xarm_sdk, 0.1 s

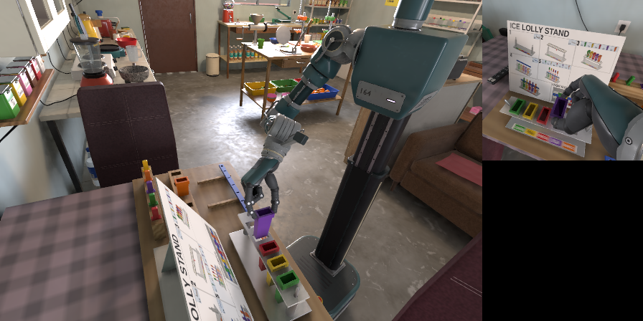R 512 13 201, 14 54 -83, 97 -26 0, 26, tips 15 18 124, 16 73 125, 6 45 62, -10 42 56, -22 42 51. Camera 851 315 673, -52 -62 -58, -79 61 6
arm.set_servo_cartesian([511.7, 12.7, 201.3, -179.7, -33.6, 74.9])
arm.set_gripper_position(233)
arm.move_thumb(15.1, 17.8, 124.4)
arm.move_index(15.8, 73.5, 125.2)
arm.move_middle(6.4, 44.8, 62.5)
arm.move_ring(-10.0, 42.4, 56.1)
arm.move_little(-21.8, 41.6, 50.6)

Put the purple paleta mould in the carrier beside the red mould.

arm.set_servo_cartesian([512.0, 13.0, 184.9, -179.8, -33.6, 74.9])
arm.set_gripper_position(101)
arm.move_thumb(16.1, 32.4, 122.2)
arm.move_index(17.2, 58.9, 122.3)
arm.move_middle(6.4, 44.8, 62.4)
arm.move_ring(-10.5, 41.8, 56.7)
arm.move_little(-21.4, 41.6, 50.5)
